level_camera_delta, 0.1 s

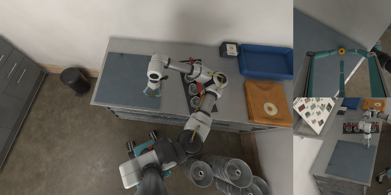R 44 847 361, 0 100 -1, -15 0 -99, 42, tips 0 -28 199, 24 14 200, -24 13 199. Base. Camera 913, 0 93 36, 100 0 0

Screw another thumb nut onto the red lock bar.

R499502500500499500499t500501500i500500500m500500500 B500500500
